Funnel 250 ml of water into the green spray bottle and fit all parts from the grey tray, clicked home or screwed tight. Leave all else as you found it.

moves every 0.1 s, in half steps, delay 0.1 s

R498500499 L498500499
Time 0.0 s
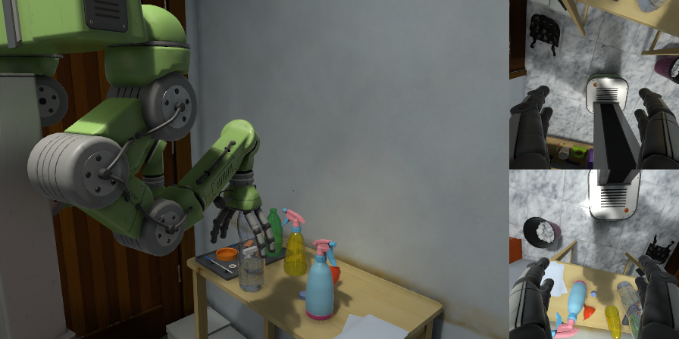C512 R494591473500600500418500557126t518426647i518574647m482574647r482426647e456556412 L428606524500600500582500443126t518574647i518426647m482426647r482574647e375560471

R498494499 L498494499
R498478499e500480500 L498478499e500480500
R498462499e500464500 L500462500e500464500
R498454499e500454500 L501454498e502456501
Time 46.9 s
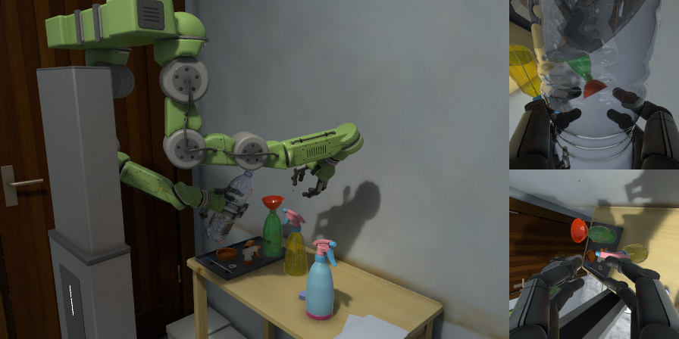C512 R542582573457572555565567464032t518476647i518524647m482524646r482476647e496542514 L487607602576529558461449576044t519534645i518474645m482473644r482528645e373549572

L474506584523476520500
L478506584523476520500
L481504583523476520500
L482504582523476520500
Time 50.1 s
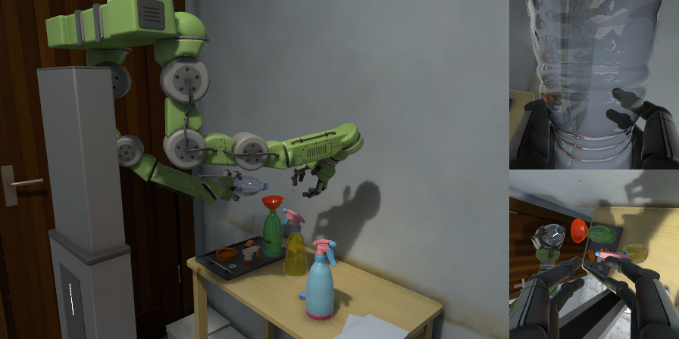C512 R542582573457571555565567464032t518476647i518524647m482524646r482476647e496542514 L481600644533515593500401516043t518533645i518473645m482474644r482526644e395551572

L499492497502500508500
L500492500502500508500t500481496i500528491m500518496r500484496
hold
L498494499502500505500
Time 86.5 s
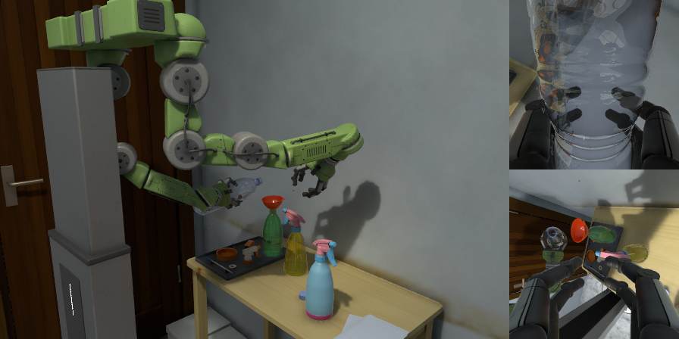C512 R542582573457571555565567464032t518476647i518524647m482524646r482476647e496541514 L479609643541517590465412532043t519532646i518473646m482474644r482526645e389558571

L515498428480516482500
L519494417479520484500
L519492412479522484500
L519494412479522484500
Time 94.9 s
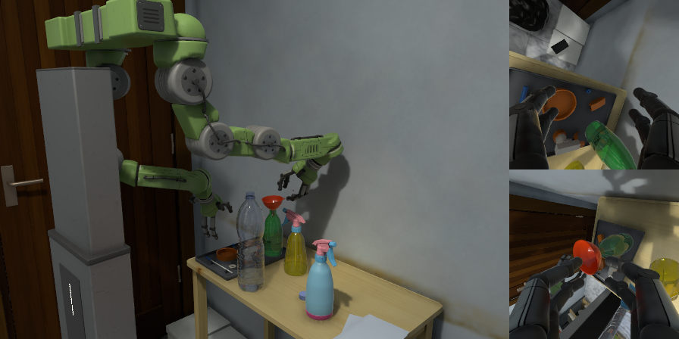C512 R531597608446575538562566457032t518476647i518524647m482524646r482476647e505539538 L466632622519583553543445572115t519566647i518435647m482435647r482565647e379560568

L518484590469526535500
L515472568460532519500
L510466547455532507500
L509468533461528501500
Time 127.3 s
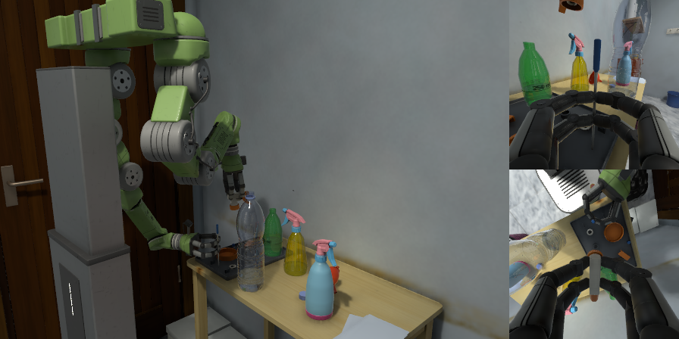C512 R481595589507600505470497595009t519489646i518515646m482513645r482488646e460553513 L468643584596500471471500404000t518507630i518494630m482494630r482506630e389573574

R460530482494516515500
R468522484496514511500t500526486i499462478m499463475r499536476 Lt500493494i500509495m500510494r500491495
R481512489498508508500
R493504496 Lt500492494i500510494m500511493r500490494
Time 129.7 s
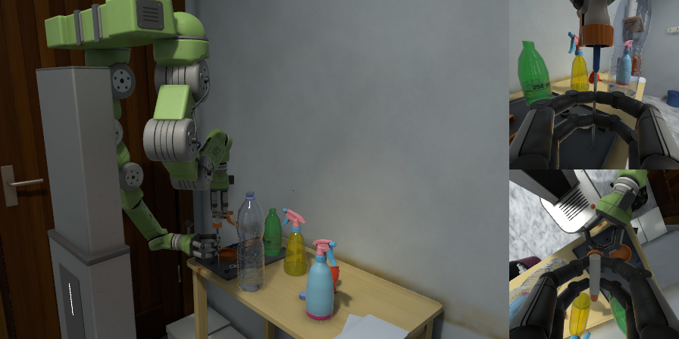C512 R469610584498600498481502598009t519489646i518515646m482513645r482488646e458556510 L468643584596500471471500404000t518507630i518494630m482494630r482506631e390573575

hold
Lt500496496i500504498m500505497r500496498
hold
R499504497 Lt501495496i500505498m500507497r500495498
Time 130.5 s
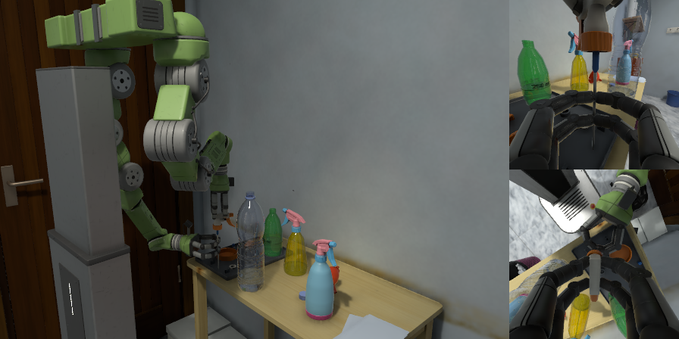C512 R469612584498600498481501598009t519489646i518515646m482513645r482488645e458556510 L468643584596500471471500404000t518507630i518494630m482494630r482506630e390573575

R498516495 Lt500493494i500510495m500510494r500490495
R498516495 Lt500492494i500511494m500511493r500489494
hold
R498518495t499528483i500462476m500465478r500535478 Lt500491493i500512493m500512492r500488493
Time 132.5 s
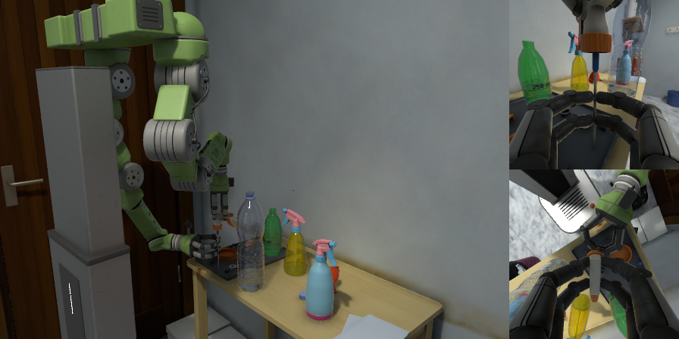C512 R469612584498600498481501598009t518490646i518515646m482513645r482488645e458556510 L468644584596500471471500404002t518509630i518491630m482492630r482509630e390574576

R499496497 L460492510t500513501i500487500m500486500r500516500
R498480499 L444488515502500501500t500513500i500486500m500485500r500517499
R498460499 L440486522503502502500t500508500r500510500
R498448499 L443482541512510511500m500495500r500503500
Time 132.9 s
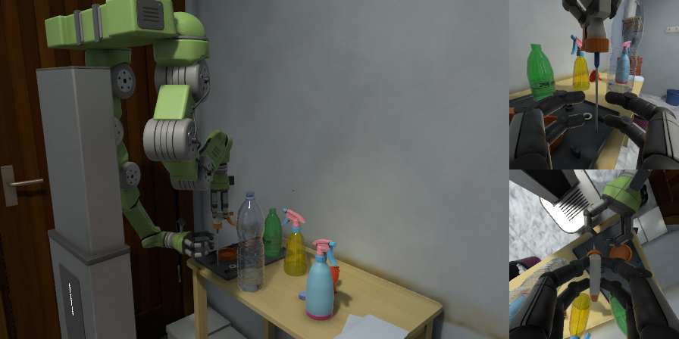C512 R469609584498600498481501598009t518490646i518515646m482513645r482488645e458556509 L459642587596501471471501404028t518523630i518479630m482478630r482524630e388573573

R502446501500496500500 L451478564521520523500
R512448511497482501500 L458476580530526533500
R524452527497466501500 L467476584535530536500
R531464538499452502500 L470476586537530537500
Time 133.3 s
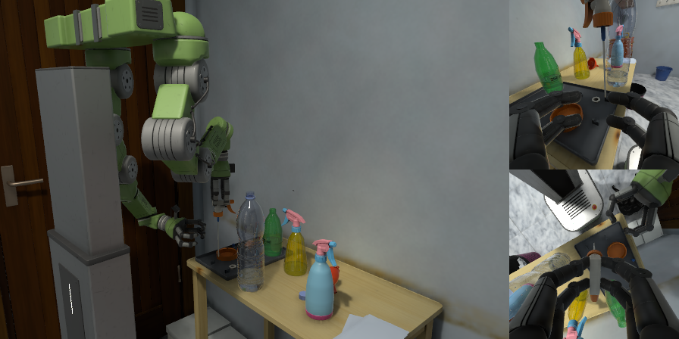C512 R470598586498600497473502596009t518490646i518515646m482513645r482488645e459551512 L449638600589523461458510410034t518525630i518475630m482475630r482525630e387568573

R533478544500444500500 L471476585539528538500
R527488550500440500500 L471476580539528538500
R518492554501440498500 L472476576540528536500
R506500558501440498500 L471478573540526536500
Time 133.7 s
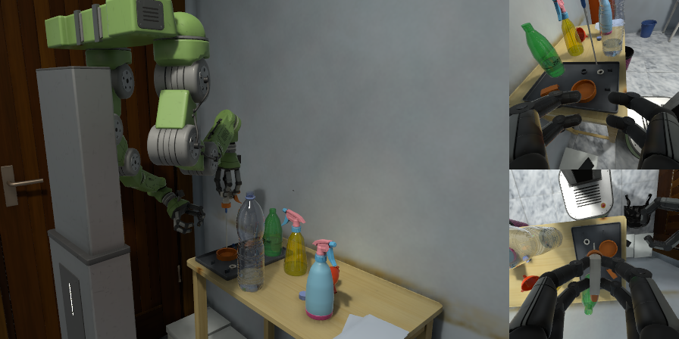C512 R476594596498600496437502577009t518490646i518515646m482513645r482488645e462549523 L443634618569556455436519425034t518525630i518475630m482475630r482525630e388562579

R497506563501440498500 L472478571540526536500
R492510564501442498500 L473478570540526536500
R490510563504442497500 L474478570540526536500
R491508561504440497500 L476480567540524536500
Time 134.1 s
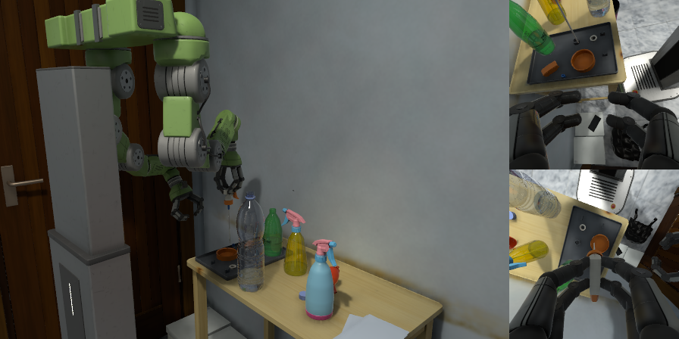C512 R476596610501600495410503543009t518490646i518515646m482513645r482488645e463549537 L436631634543583464419519445034t518525630i518475630m482475630r482525630e390559583

R494506556504440497500 L479478566541524537500
R495504550503442499500 L481480563541524537500
R498504545502442501500 L482482561540524536500
R503500540502440501500 L486484550534520530500
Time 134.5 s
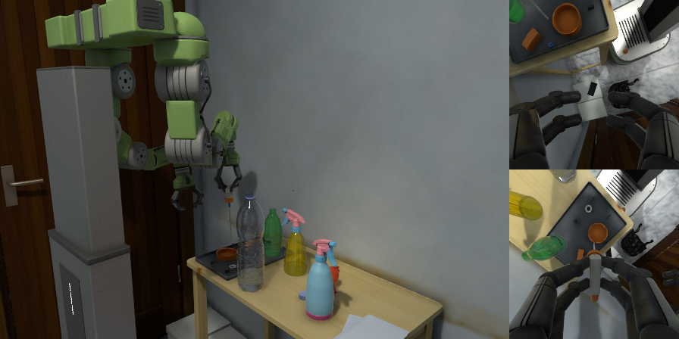C512 R475597622503600497400503501009t518490646i518515646m482513645r482488645e463549547 L430627649514598486407509465034t518525630i518475630m482475630r482525630e392558586

R504500539502442501500 L491488536524514523500
R505506532503448499500 L494494519514508512500
R504516525503456499500
R501526514501472498500 L497500496502500501500
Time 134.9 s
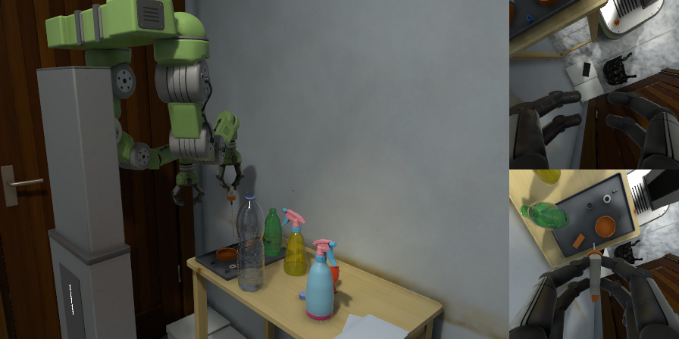C512 R476598630504600498408502462009t518490646i518515646m482513645r482488645e464548555 L428625657500600500403500474034t518525630i518475630m482475630r482525630e394558587

R501528503
R500520496 L500498496
hold
R499500497502500501500
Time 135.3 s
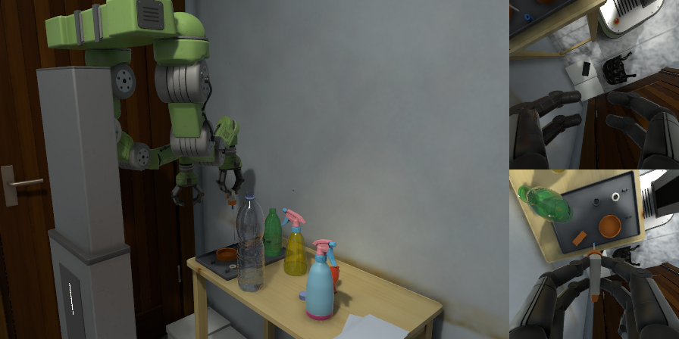C512 R477603632504600498411503454009t518490646i518515646m482513645r482488645e464549556 L428626657500600500403500474034t518525630i518475630m482475630r482525630e394559586

hold
hold
hold
hold
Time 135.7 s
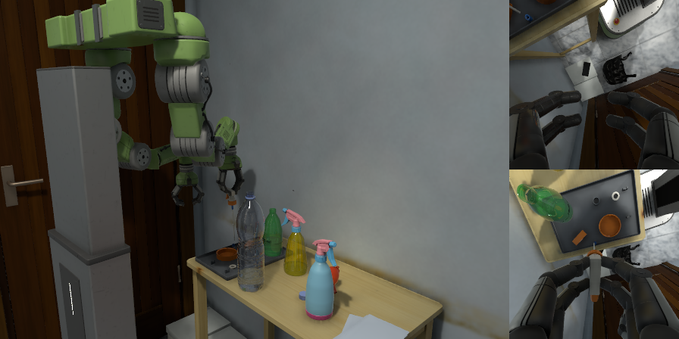C512 R476603632504600499411503454009t518490646i518515646m482513645r482488645e464550556 L428626656500600500403500474034t518525630i518475630m482475630r482525630e394559587

R500498496 L500498496
L501498494
R500498496
hold
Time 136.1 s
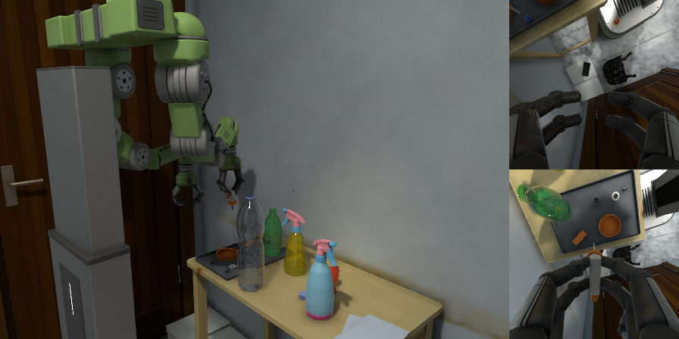C512 R476603632504600499411503454009t518490646i518515646m482513645r482488645e464550556 L428626656500600500403500474034t518525630i518475630m482475630r482525630e394559586

hold
R505504498500500504500
R507508499501500507500
R507512499501500507500
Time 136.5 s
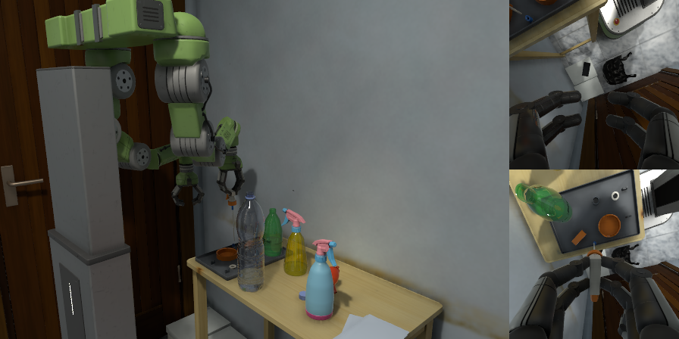C512 R477604632502600498411501454009t518490646i518515646m482513645r482488645e465550556 L428626656500600500403500474034t518525630i518475630m482475630r482525630e394559586

R504510500
R501506498
hold
hold
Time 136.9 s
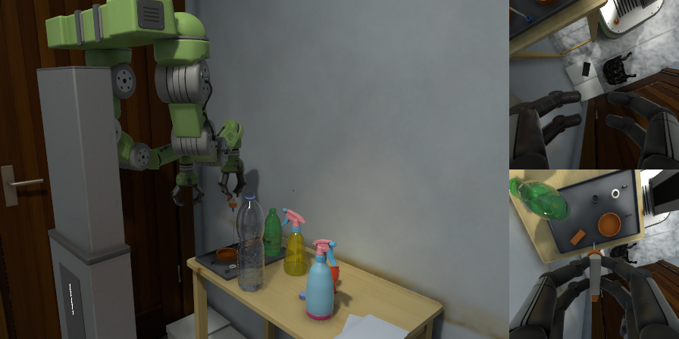C512 R478606632499600499411499454009t518490646i518515646m482513645r482488645e466550557 L428626656500600500403500474034t518525630i518475630m482475630r482525630e394559586

hold
R500502496
R500504496
R500508496
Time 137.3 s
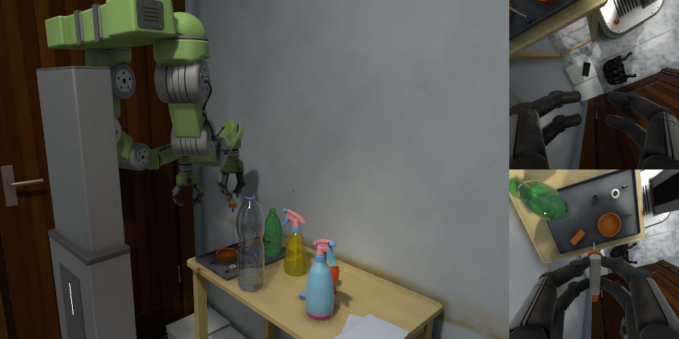C512 R478607632500600499411499454009t518490646i518515646m482513645r482488645e466550557 L428626656500600500403500474034t518525630i518475630m482475630r482525630e394559586

R499508497
hold
hold
hold
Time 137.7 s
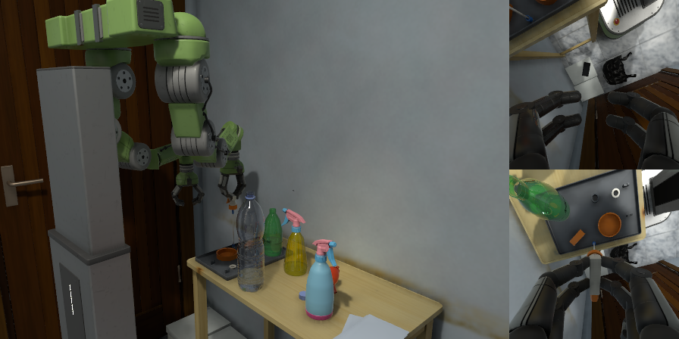C512 R478608632500600499411499454009t518490646i518515646m482513645r482488645e466550556 L428626656500600500403500474034t518525630i518475630m482475630r482525630e394559586

R500498496
R500502496
R500506496
R499508497
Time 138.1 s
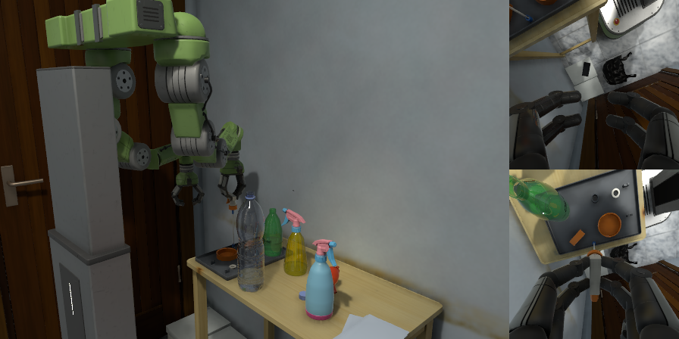C512 R478609632500600499411499454009t518490646i518515646m482513645r482488645e466551556 L428626656500600500403500474034t518525630i518475630m482475630r482525630e394559586

R501510498
R499512497
R500516496
R501518494
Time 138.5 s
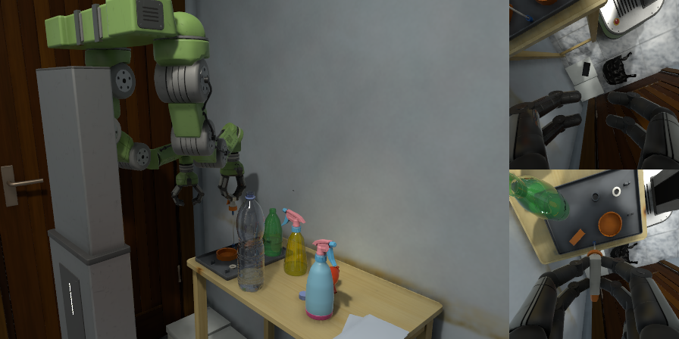C512 R477609632500600499411499454009t518490646i518515646m482513645r482488645e466551557 L428625656500600500403500474034t518525630i518475630m482475630r482525630e394559586

R501516494
hold
R499516493
R499518493
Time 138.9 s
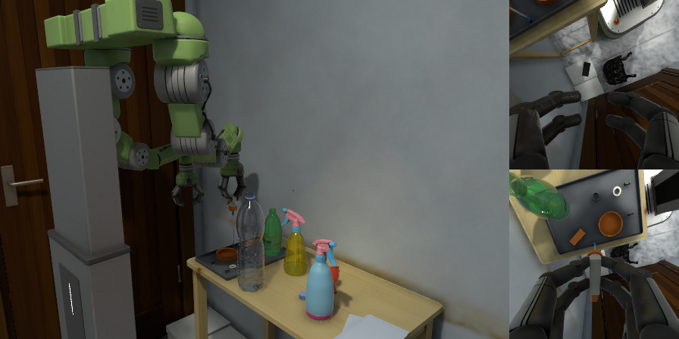C512 R478610632500600499411499454009t518490646i518515646m482513645r482488645e466551557 L428626656500600500403500474034t518525630i518475630m482475630r482525630e394559586

hold
hold
hold
R499492493
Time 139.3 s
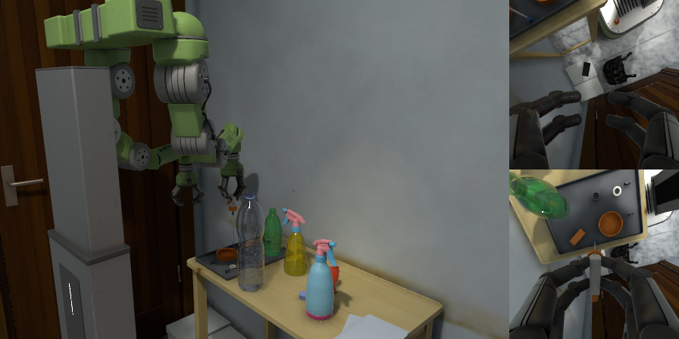C512 R478610633500600499411500454009t518490646i518515646m482513645r482488645e466551557 L428625656500600500403500474034t518525630i518475630m482475630r482525630e394559586

R502466492 L502500497
R510438494503500499500 L513506480
R521420491505500498500 L529514457
R547416485510502494500 L547522432
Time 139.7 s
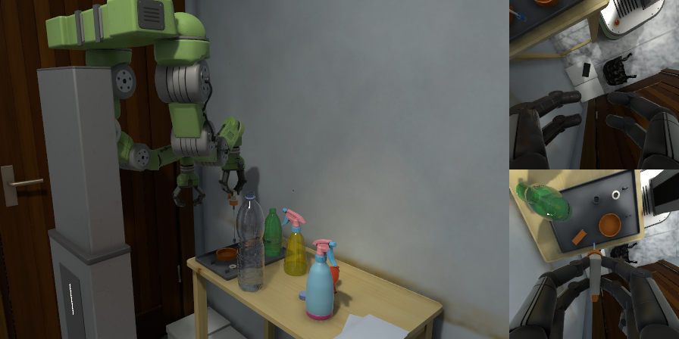C512 R479602632500600500411500454009t518490646i518515646m482513645r482488645e466549556 L430627654500600500403500474034t518525630i518475630m482475630r482525630e394559586

R573420479514502492500 L561528415
R588426478517500491500 L568534407
R594430479517500489500 L570536406
R592434475517500486500 L572536407
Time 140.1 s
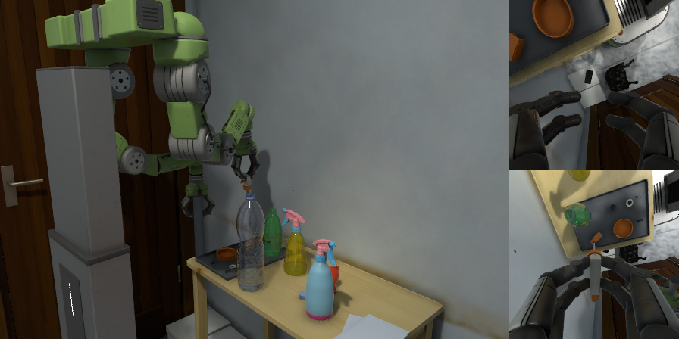C512 R494585629506599511411510455009t518490646i518515646m482513645r482488645e470547552 L443633636499600501403500474034t518525630i518475630m482475630r482525630e393560579

R584434464515500485500 L570538406498500499500
R572436444513500484500 L569538405
R561440427512500486500 L569536405
R554448411508500486500 L569534405
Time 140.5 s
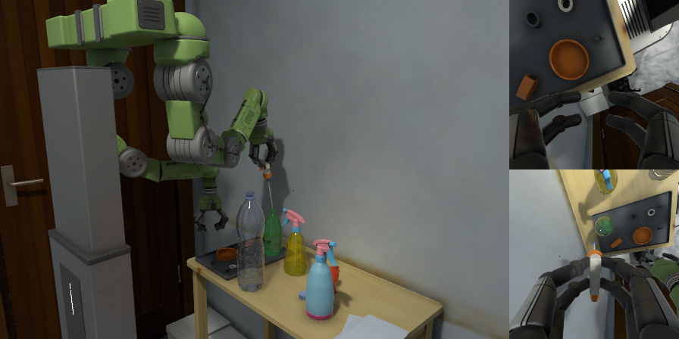C512 R512572620516596522413524457009t518490646i518515646m482513645r482488645e475548546 L458641617499600501403499474034t518525630i518475630m482475630r482525630e395561576

R551456405506500485500 L570534406
R553468401504500489500 L569536408
R555478400502500492500 L566532415
R557488401501502494500 L551526432
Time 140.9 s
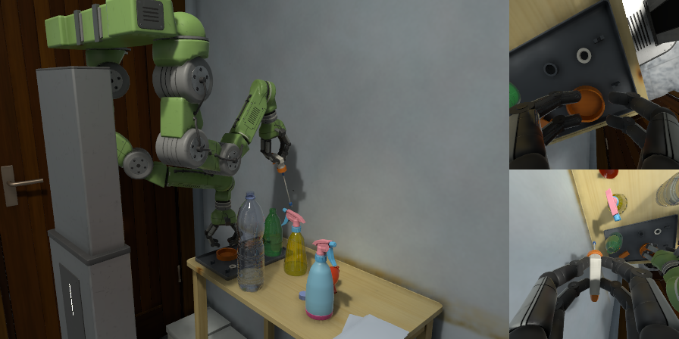C512 R524563601524593527416534458009t518490646i518515646m482513645r482488645e476551533 L472649598499600501403499474034t518525630i518475630m482475630r482525630e402563576

R557492401500502496500e502502444 L535518453
R554492402502502497500e498496446 L518508476e514504499
R551492409502502497500e501500457 L505500491e503506499
R537494429500500496500e504506472 Le497506501
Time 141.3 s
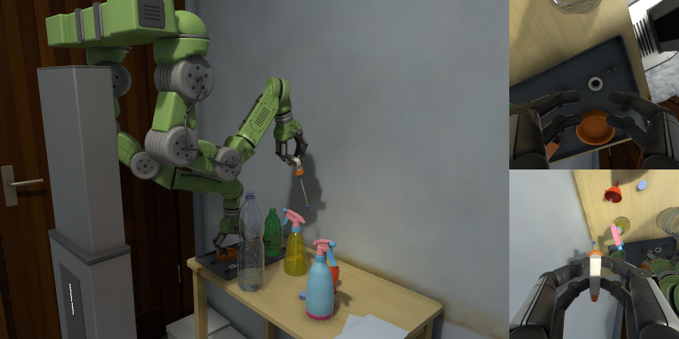C512 R537561580527592529416537460009t518490646i518515646m482513645r482488645e476552521 L479652590499600500403499474034t518525630i518475630m482475630r482525630e408563575

R526494453e504502484
R514498476e502502492
R504500493500502500500e501500498
Re499502502
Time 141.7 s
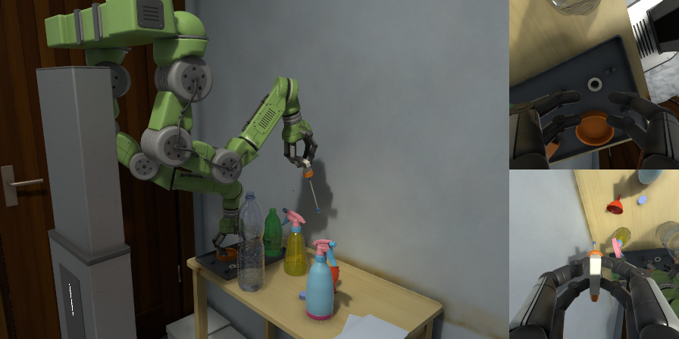C512 R542560571528591530417539460009t518490646i518515646m482513645r482488645e477552517 L479652590500600500403500474034t518525630i518475630m482475630r482525630e408563575

R496498500
hold
hold
hold
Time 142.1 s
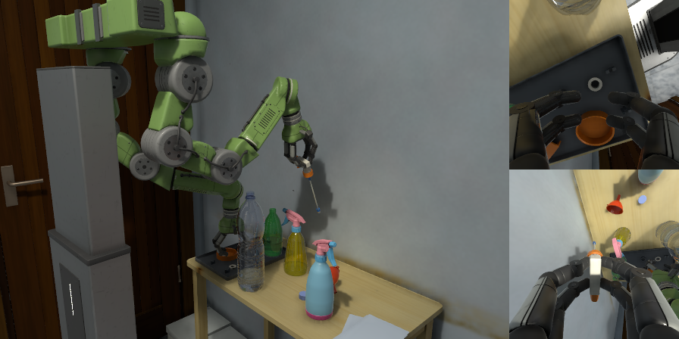C512 R542560571529591529417539460009t518490646i518515646m482513645r482488645e477552517 L479652590500600500403500474034t518525630i518475630m482475630r482525630e408563575

R497500501 L497500501
R496500503 L498500503
hold
hold
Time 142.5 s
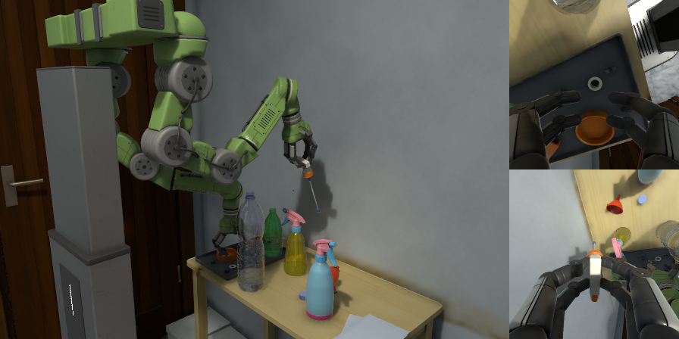C512 R542561572529591529417539460009t518490646i518515646m482513645r482488645e477552517 L479652590500600500403500474034t518525630i518475630m482475630r482525630e408563575

hold
L497514498500498500500
L496530495
L496540495
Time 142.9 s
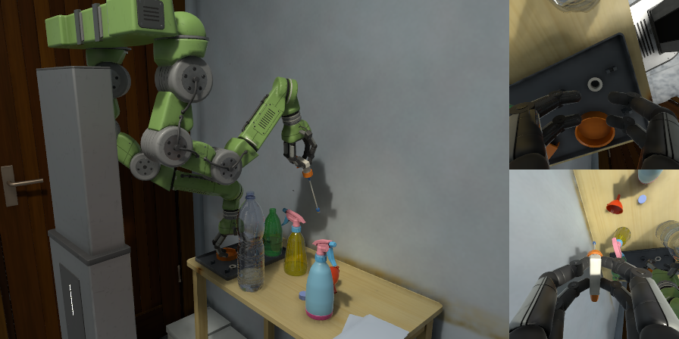C512 R541560572529591529417539461009t518490646i518515646m482513645r482488645e477552517 L479655590499600500404499473034t518525630i518475630m482475630r482525630e408564575

R497498501 L498540499
L498532499
L497522501
L498516499
